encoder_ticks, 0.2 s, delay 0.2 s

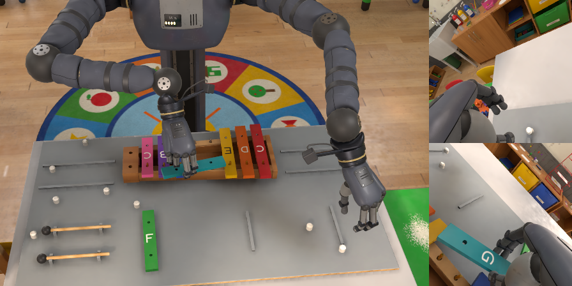R joints 84 25 -90 103 50 -74 69, 559 -7 104, 1 -1 -100, 97 24 0, 25, tips 15 28 124, 24 68 125, 7 67 125, -10 42 56, -22 41 51. L joints 96 29 -109 42 80 -56 47, 773 362 140, -1 0 -100, -90 -45 1, 36, tips 15 -21 125, 24 -72 126, 7 -72 126, -10 -40 66, -22 -40 59. Torso joints 633. Camera 1476 -10 1104, -70 6 -71, 7 100 1
3008,2329,1022,3217,2614,1204,2838,25,15,28,124,24,68,125,7,67,125,-10,42,56,-22,41,51,3144,2379,807,2522,2957,1412,2578,36,15,-21,125,24,-72,126,7,-72,126,-10,-40,66,-22,-40,59,633

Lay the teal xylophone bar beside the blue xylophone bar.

3020,2392,1022,3228,2833,1424,2365,10,17,47,118,23,58,123,6,58,121,-10,42,56,-21,41,51,3144,2379,807,2522,2957,1413,2579,36,15,-21,125,24,-72,126,7,-72,126,-10,-40,66,-21,-39,59,634
